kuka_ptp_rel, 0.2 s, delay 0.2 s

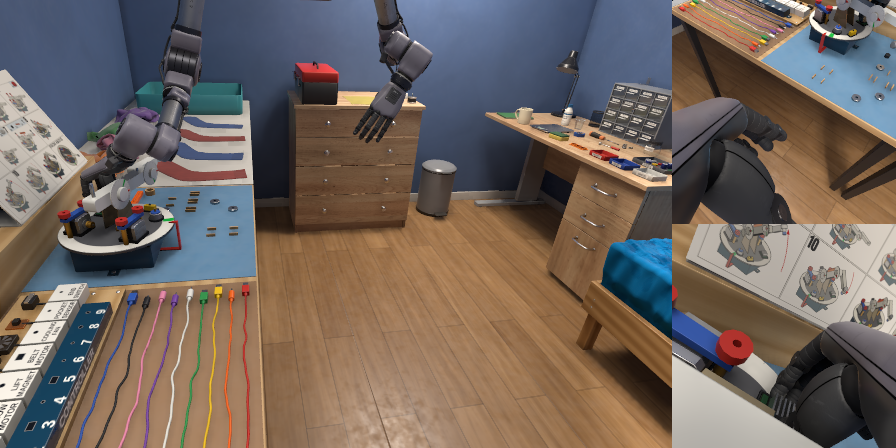R joints -1 14 67 -23 -80 117, 324 -504 96, 1 -4 -100, -36 -93 4, 16, tips 14 31 124, 22 61 126, 5 62 125, -12 43 56, -28 40 51. L joints -35 26 138 51 -86 0, 180 211 269, -53 -26 -81, -77 55 32, 96, tips 15 12 123, 26 -105 124, 5 -106 125, -16 -106 122, -40 -102 103. Torso joints 772. Base. Camera 1364 -141 568, -86 20 -46, 20 98 5

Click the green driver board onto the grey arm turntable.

R: GRIP(17.7)
R: SET_thumb({thumb_x -0.5, thumb_y -6.0, thumb_z 1.5})
R: SET_index({index_x 0.0, index_y 3.5, index_z 1.0})
R: SET_middle({middle_x 0.0, middle_y 3.0, middle_z 1.0})
